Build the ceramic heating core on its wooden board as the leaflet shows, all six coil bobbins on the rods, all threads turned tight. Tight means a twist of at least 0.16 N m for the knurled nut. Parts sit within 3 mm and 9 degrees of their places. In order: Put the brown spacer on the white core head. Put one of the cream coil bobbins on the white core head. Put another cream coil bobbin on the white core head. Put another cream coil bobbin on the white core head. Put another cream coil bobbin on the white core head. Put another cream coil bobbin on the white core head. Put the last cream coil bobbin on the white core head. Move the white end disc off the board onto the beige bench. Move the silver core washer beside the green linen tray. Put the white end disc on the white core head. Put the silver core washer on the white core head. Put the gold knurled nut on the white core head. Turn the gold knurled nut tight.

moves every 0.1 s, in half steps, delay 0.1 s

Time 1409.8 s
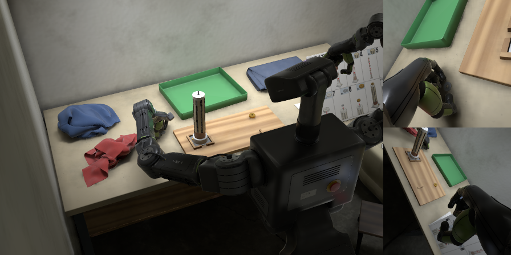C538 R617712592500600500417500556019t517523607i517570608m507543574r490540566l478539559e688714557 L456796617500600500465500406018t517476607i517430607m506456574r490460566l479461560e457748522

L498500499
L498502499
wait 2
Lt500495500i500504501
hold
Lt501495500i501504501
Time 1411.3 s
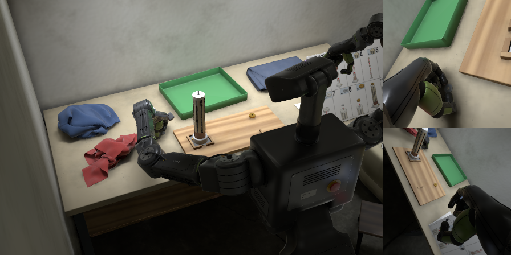C538 R617712592500600500417500556019t517523607i517570608m507543574r490540566l478539559e688714557 L456796617500600500465500406010t517474606i518441607m506457574r490460566l479461560e457748522

Lt500501500i500504500
Li500505500
Lt500499500i500501500
Lt500496499i500502499m500500499r500500499l500500499
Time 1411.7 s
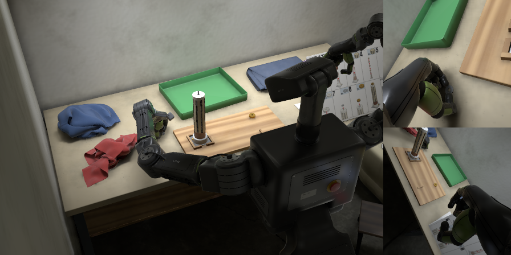C538 R617712592500600500417500556019t517523607i517570608m507543574r490540566l478539559e688714557 L456796617500600501465501406010t517475607i519445608m506457574r490460566l479461560e457748522

Lt501494499i501502498m500500497r500500497l501500497
Li501504498
L500502497m500500497r500500497
Lt500498498m500500497r500500497l501500497
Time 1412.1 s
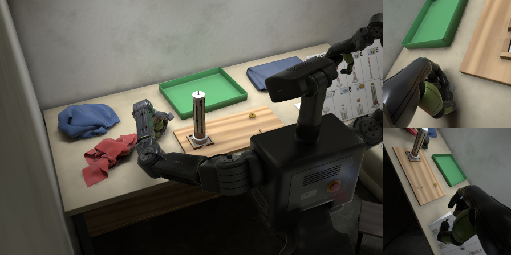C538 R617712592500600500417500556019t517523607i517570608m507543574r490540566l478539559e688714557 L455796617500600500465500406007t518472607i519443608m507457571r490460563l479461557e457748522

Lm500500497
Lm500500497r500500497
L500498497t500495497i501508496m500500497l500499498
L500492497t500491495i502512493m500500497r499499498
L500486497t500490495i502513492m500500497r499499498e496488499
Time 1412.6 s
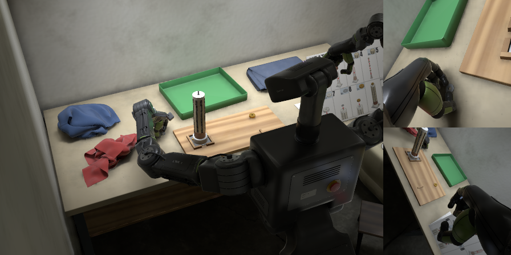C538 R617712592500600500417500556019t517523607i517570608m507543574r490540566l478539559e688714557 L455795617500600500465500406007t518471608i519443609m507456566r490460559l479460553e457748522

L501480498m500499498l500499498
L501470498m500499498r500499498
L504462495500498500500
L509442491
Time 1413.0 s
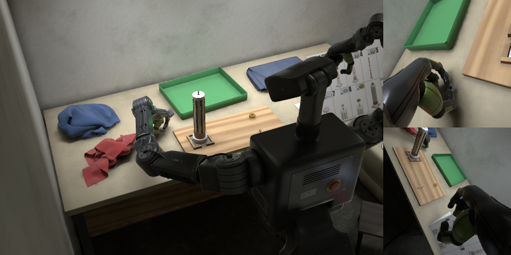C538 R617712592500600500417500556019t517523607i517570608m507543574r490540566l478539559e688713557 L456791617500600500465500406006t519470608i522443609m507455564r490459557l479459552e456746521

L518422486500496500500t499491493r500499499l500499499
L526408482500494500500
L532404476500494500500
L537406473500494500500r500499499e482462487
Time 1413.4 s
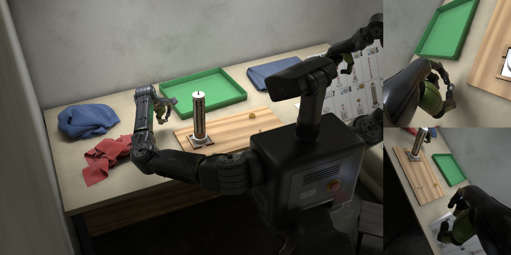C538 R617712592500600500417500556019t517523607i517570608m507543574r490540566l478539559e688713557 L461772613500600500469500405006t519470608i522443610m507455563r490458556l478458551e452739518

L540406472500492500500e485460489
L543408472498492499500e491462496
L544408470498494499500e493462500
Re500500500 L547410470500494500500
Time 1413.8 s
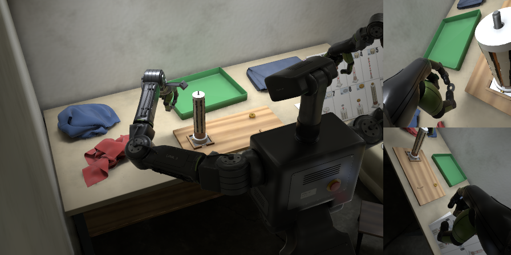C538 R617712592500600500417500556019t517523607i517570608m507543574r490540566l478539559e688714557 L470752608500600500474500403006t519470608i522443610m507455563r490457556l478458551e449731516

L550412469500492500500e502462507
Re502494497 L550412472500492500500e506464512
L552428473498494499500
L548442475498494499500
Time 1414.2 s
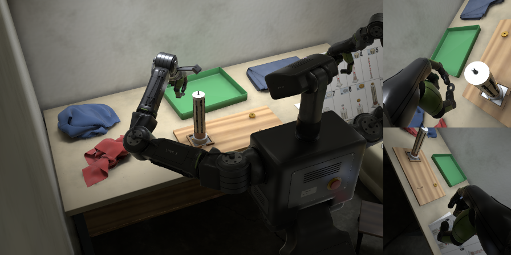C538 R617712592500600500417500556019t517523607i517570608m507543574r490540566l478539559e689712556 L480736602499600500479500402006t519470608i522442610m507455563r490457556l478458551e449724517

L540454482
L527480487500498500500
L512494494
hold
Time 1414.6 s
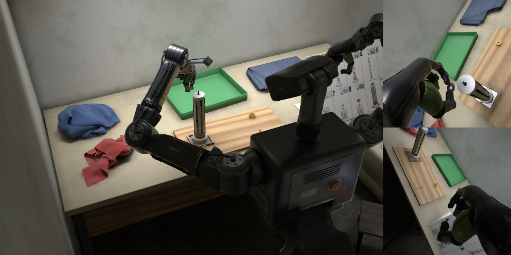C538 R617712592500600500417500556019t517523607i517570608m507543574r490540566l478539559e688713557 L488729599499600500482500402006t519470608i522442610m507455563r490457556l478458551e451720519

hold
hold
L510498497
L520498497
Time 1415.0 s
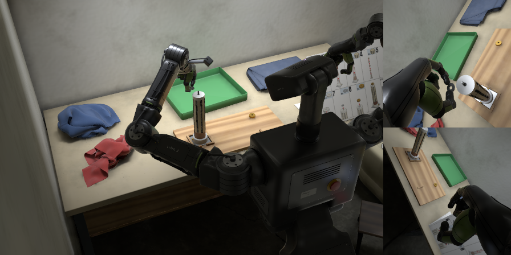C538 R617712592500600500417500556019t517523607i517570608m507543574r490540566l478539559e689713557 L488729600500600500482500402006t519470608i522442610m507455563r490457556l478458551e451720520

L524498495
L524500495
L516506495
L508510496
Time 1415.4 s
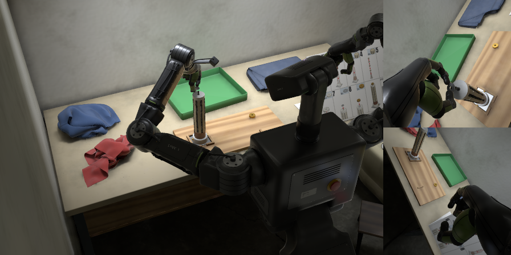C538 R617712592500600500417500556019t517523607i517570608m507543574r490540566l478539559e689713557 L493730599500600500482500402006t519470608i522442610m507455563r490457556l478458551e452720521

hold
L500500497
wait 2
L500502497
L501508496
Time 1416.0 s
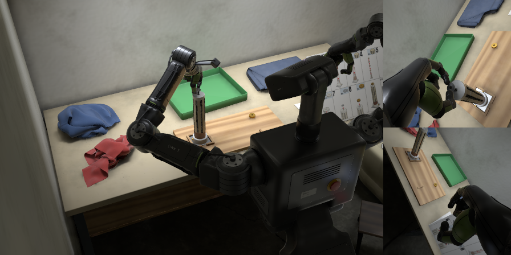C538 R617712592500600500417500556019t517523607i517570608m507543574r490540566l478539559e689713557 L493731599500600500482500402006t519470608i522442610m507455563r490457556l478458551e452721521

L501510496
L500508497
hold
hold
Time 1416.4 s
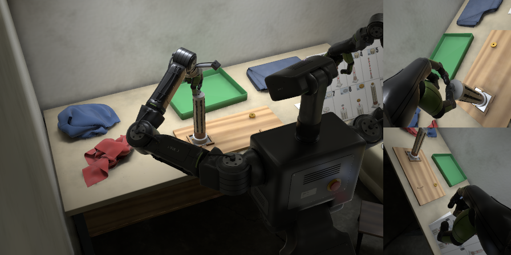C538 R617712592500600500417500556019t517523607i517570608m507543574r490540566l478539559e689713557 L494733599500600500482500402006t519470608i522442610m507455563r490457556l478458551e452722521

hold
L498502496t500492493
L498506496
L500508497
L500508497
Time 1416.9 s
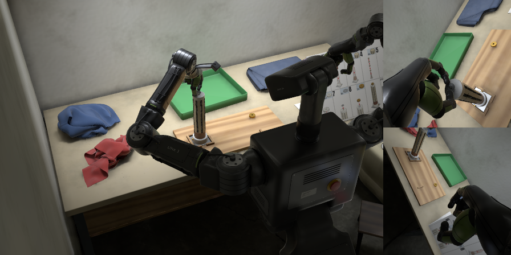C538 R617712592500600500417500556019t517523607i517570608m507543574r490540566l478539559e689713557 L494734599500600500482500402006t519470608i522442610m507455563r490457556l478458551e451723520

hold
L500500497
hold
hold
Lt500496498i499509495
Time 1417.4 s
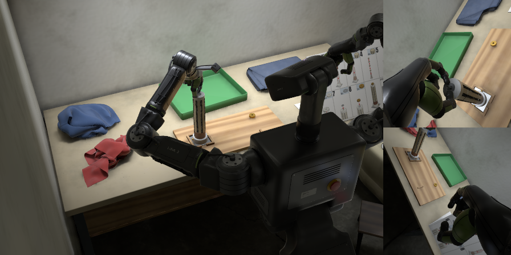C538 R617712592500600500417500556019t517523607i517570608m507543574r490540566l478539559e689713557 L494735599500600500482500402006t519470608i522442610m507455563r490457556l478458551e451723520

Lt501500500i500501500
Lt500502500i500498500
Lt500505501i501495500
Lt499510499i500486499m500501503r500501502l500501501
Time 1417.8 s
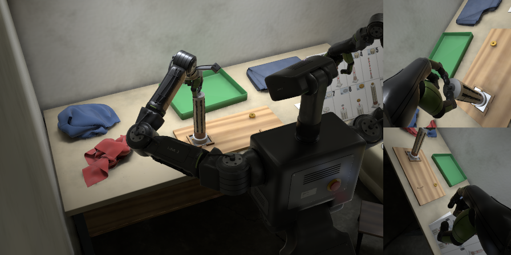C538 R617712592500600500417500556019t517523607i517570608m507543574r490540566l478539559e689713557 L494735599500600500482500402007t519471608i522442610m507455563r490457556l478458551e451723520

Lt498506499i498488499m500500506r500502506l500502505
Lt498502498i496492499m500502507r500501505l500501504
Li497498499m500500506r500501503l501502504
L500492497i497500499m500500505r500500502l501501504
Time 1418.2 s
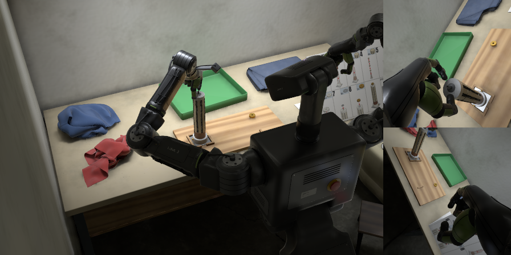C538 R617712592500600500417500556019t517523607i517570608m507543574r490540566l478539559e689713557 L494735599500600500482500402020t517477607i519429609m507457570r490459561l478460555e451723520

L500480497l501501504
L500464497m500500502r500500502
L498450496r500500502
L500448497l500500501
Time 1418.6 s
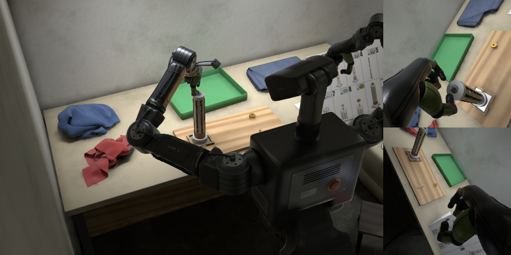C538 R617712592500600500417500556019t517523607i517570608m507543574r490540566l478539559e689713557 L494728599500600500482500402019t517477607i517430608m507457574r490459563l479461559e452720522

L500458497m500500501r500500502
L500472497
Lr500500502
hold
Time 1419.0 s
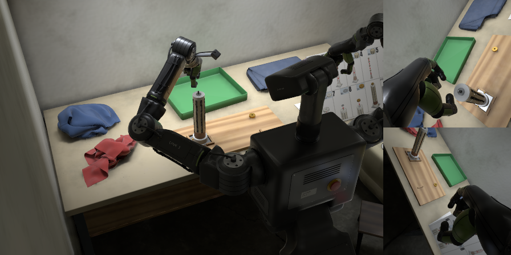C538 R617712592500600500417500556019t517523607i517570608m507543574r490540566l478539559e689713557 L494722599500600500482500402019t517477607i517430608m507457574r490459565l479461559e454716523

hold
Lt500500501i500499502
Lt501505508i500492510m499499511
Lt502518516i501479517m498489532
Lt499527516i504470514m499461547
Lt500529508i504476506m500441538
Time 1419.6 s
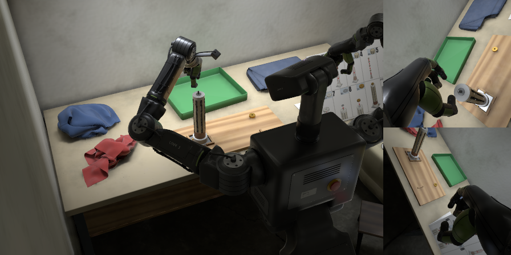C538 R617712592500600500417500556019t517523607i517570608m507543574r490540566l478539559e689713557 L494723599500600500482500402039t519487619i517414622m505453596r490459566l479461559e454716523

Lt498519501i506489500m501454519
Lt498509499i504495499m501473503
Lt498504499m501488500
Lm501493500
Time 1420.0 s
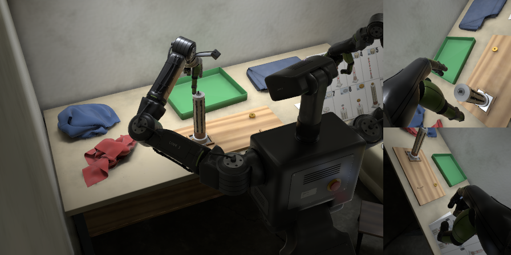C538 R617712592500600500417500556019t517523607i517570608m507543574r490540566l478539559e689713557 L494723599500600500482500402096t516511623i523395625m506399625r490459566l479461559e454716523

hold
L507496498500496500500t499489501i500512501m500512500
L523496499500492500500m500512500e509488509
L546502509500488500500t500486501i500513501m500512500e519486521
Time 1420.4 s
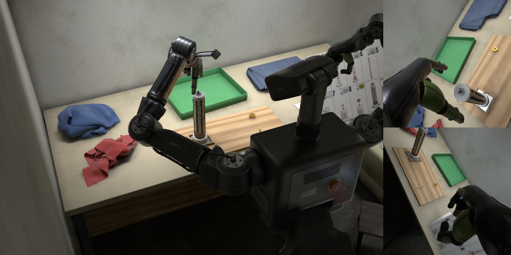C538 R617712592500600500417500556019t517523607i517570608m507543574r490540566l478539559e689713557 L494722599500600500483500401096t515510624i524397625m506396625r490459566l479461559e454716524

L569516521500482500500t500488500i500511500m500512500
L582532533500480500500t500488500i500512500m500512500
L583548539500480500500t500487500i500510500m500512500
L578558542501482498500t500488500i500511500m500512500
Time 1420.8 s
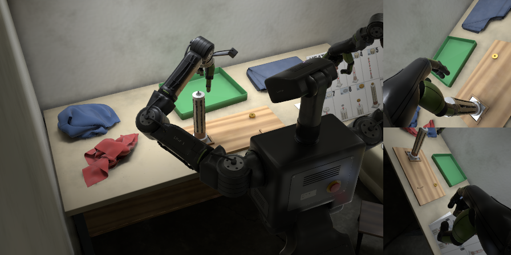C538 R617712592500600500417500556019t517523607i517570608m507543574r490540566l478539559e688714557 L510728605500600499497499400061t515492624i523416626m506415625r490459566l479461559e463715534

L573562543503484500500t500498500i500501500m500502500
L568566542502484501500t501488498i500507499m500506498r500500498l500500499
L566568541500484500500t500498500i500504500m500503500r499500500l500500501
L565572543500484500500t500497500l500500501
